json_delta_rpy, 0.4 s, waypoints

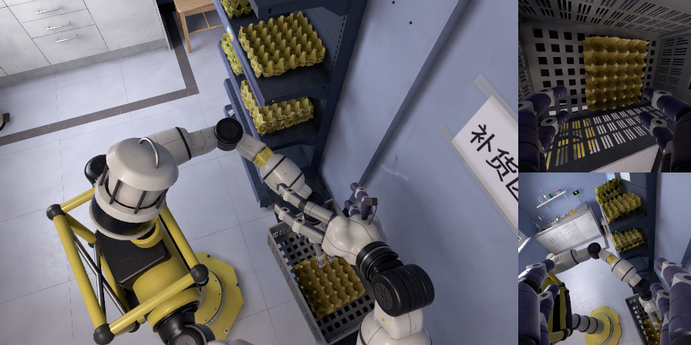R 530 -260 1439, 16 86 -49, 86 -36 -35, 202, tips 29 -117 235, 29 116 235, -29 116 235, -29 -116 235. L 662 -252 636, -5 -35 -94, -14 -93 35, 156, tips 29 91 235, 29 -91 235, -29 -91 234, -29 90 235. Camera 194 -490 2290, 25 40 -88, 83 -55 -1

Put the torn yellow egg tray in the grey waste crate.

{"right": {"position": {"x": -0.1, "y": 0.0, "z": 0.0}, "rotation": {"roll": -0.2, "pitch": 0.0, "yaw": 0.0}}, "left": {"position": {"x": 2.1, "y": 11.8, "z": 81.2}, "rotation": {"roll": 0.2, "pitch": 1.1, "yaw": -0.4}, "grip": 0.78, "thumb": {"thumb_x": 0.0, "thumb_y": -0.5, "thumb_z": -0.3}, "index": {"index_x": 0.0, "index_y": -0.7, "index_z": -0.3}, "ring": {"ring_x": 0.0, "ring_y": 0.1, "ring_z": -0.2}}}
